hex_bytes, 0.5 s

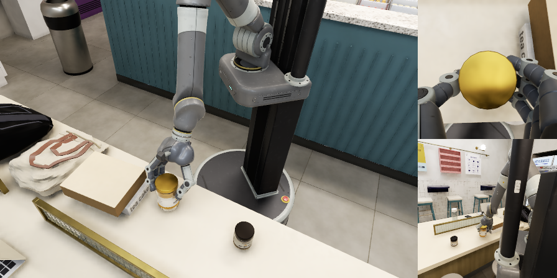R -114 747 575, -24 89 -39, -84 0 54, 68, tips 0 -47 176, 30 36 177, 0 44 178, -30 36 177. Camera 1574, 2 68 73, 100 -2 0

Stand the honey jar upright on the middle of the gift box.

9358015A1800800801A7180081F7FE8007DE7FA8007CD7FF8007E47FB
